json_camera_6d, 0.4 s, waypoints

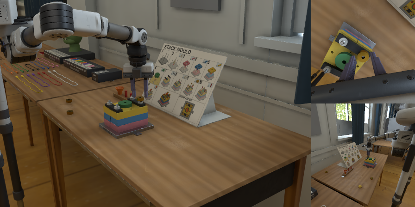R -61 -37 1387, 4 94 35, 99 0 -13, 36. Base. Camera 564, -2 -94 -33
{"arm": {"position": [-0.061, -0.037, 1.387], "rotation": [0.126, -0.353, 0.927, 0.991, 0.004, -0.133], "gripper": 0.036}, "base": [0.000, 0.000, 0.000]}

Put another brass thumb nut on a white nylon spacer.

{"arm": {"position": [-0.107, -0.067, 1.420], "rotation": [-0.251, -0.338, 0.907, 0.967, -0.122, 0.222], "gripper": 0.051}, "base": [0.000, 0.000, 0.000]}
